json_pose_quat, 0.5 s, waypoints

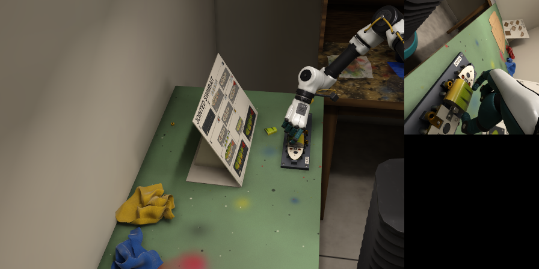R 448 -307 44, 36 1 -93, -2 100 0, 33, tips 15 14 116, 16 79 116, 6 46 62, -10 43 56, -22 42 51. Base. Camera 412 1144 1226, 19 -76 -63, -98 -20 -5
{"arm": {"position": [0.448, -0.307, 0.044], "rotation": [0.182, -0.008, 0.983, 0.004], "gripper": 0.033, "thumb": [0.015, 0.014, 0.116], "index": [0.016, 0.079, 0.116], "middle": [0.006, 0.046, 0.062], "ring": [-0.010, 0.043, 0.056], "little": [-0.022, 0.042, 0.051]}, "base": [0.000, 0.000, 0.000]}

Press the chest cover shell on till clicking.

{"arm": {"position": [0.447, -0.307, 0.061], "rotation": [0.181, -0.008, 0.983, 0.004], "gripper": 0.038, "thumb": [0.015, 0.010, 0.116], "index": [0.015, 0.083, 0.116], "middle": [0.006, 0.045, 0.071], "ring": [-0.010, 0.041, 0.064], "little": [-0.022, 0.040, 0.056]}, "base": [0.000, 0.000, -0.001]}
